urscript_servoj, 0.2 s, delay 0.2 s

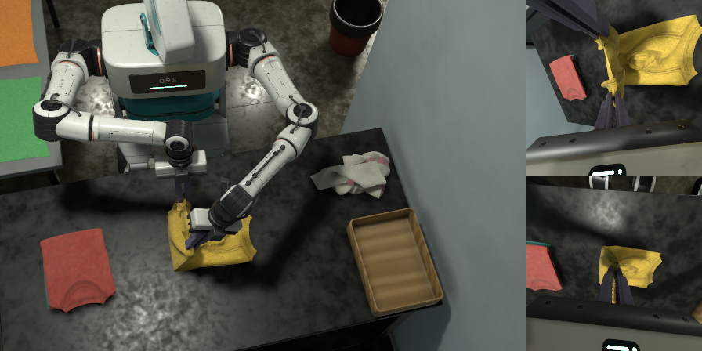R joints 118 11 -97 95 -74 84 -98, 436 16 163, 21 1 -98, -2 100 0, 7. L joints 104 21 -93 66 116 -77 -133, 574 26 162, 5 -43 -90, -2 90 -43, 7. Torso joints 199. Base. Camera 1182 7 1882, -41 12 -90, 13 99 7
servoj([2.0654, 0.1920, -1.6992, 1.6661, -1.2946, 1.4671, -1.7146]) # right
rq_move(241) # right
servoj([1.8118, 0.3672, -1.6151, 1.1540, 2.0307, -1.3478, -2.3282]) # left
rq_move(241) # left
set_torso([0.199])
set_base([0.000, 0.000, 0.0000])

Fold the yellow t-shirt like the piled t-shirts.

servoj([2.0200, 0.0354, -1.7071, 1.5452, -1.3194, 1.4115, -1.6626]) # right
rq_move(242) # right
servoj([1.7704, 0.5162, -1.6178, 1.2184, 2.0408, -1.3519, -2.4350]) # left
rq_move(242) # left
